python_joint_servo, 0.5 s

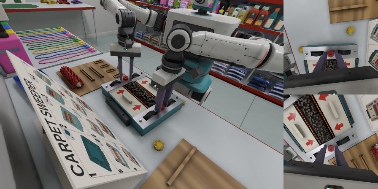R joints 113 38 -105 107 -73 84 23, 431 -152 67, 0 0 -100, 68 -74 0, 35. L joints 101 25 -92 92 -80 92 -28, 473 90 67, 0 0 -100, 100 -7 0, 35. Torso joints 230. Base. Camera 821 239 428, -62 -45 -65, -64 77 8
right.servo_j([1.972, 0.663, -1.841, 1.861, -1.274, 1.465, 0.397])
right.gripper.move(0.035)
left.servo_j([1.767, 0.443, -1.609, 1.600, -1.398, 1.612, -0.480])
left.gripper.move(0.035)
torso.move(0.230)
base.move(0.000, 0.000, 0.000)

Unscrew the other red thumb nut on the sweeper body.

right.servo_j([2.064, 0.636, -1.953, 1.860, -1.215, 1.394, 1.474])
left.servo_j([1.732, 0.441, -1.560, 1.593, -1.423, 1.648, -1.580])
torso.move(0.229)
